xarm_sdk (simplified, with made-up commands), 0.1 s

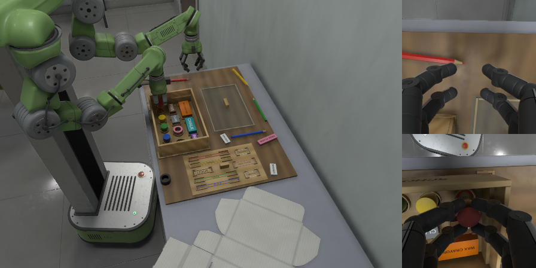R 323 90 83, -4 16 -99, -26 95 16, 6, tips 19 -12 145, 18 10 145, -18 10 145, -18 -10 145. L 455 337 90, 0 0 -100, 97 26 0, 32, tips 19 24 147, 18 -24 146, -18 -24 147, -18 24 146. Base. Camera 527 -892 964, -2 67 -74, 100 2 0
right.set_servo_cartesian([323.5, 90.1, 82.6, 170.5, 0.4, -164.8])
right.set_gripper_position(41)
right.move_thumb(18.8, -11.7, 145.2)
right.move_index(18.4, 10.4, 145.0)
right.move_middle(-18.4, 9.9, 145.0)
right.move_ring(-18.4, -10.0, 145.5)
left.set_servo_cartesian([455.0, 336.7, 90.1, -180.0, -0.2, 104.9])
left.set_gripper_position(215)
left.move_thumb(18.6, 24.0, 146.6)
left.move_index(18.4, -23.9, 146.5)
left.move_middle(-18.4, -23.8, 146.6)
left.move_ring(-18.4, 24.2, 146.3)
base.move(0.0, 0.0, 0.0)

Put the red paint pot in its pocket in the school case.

right.set_servo_cartesian([320.0, 90.2, 67.6, 170.3, 0.2, -164.8])
right.set_gripper_position(0)
right.move_thumb(18.4, -6.2, 142.6)
right.move_index(18.4, 0.2, 140.7)
right.move_middle(-18.4, 1.9, 141.2)
right.move_ring(-18.4, 0.2, 140.7)
left.set_servo_cartesian([455.3, 336.7, 89.9, -180.0, -0.2, 104.9])
left.set_gripper_position(216)
left.move_thumb(18.6, 23.3, 146.6)
left.move_index(18.4, -24.0, 146.4)
left.move_middle(-18.4, -23.4, 146.5)
left.move_ring(-18.4, 23.9, 146.2)
base.move(0.0, -0.1, 0.0)
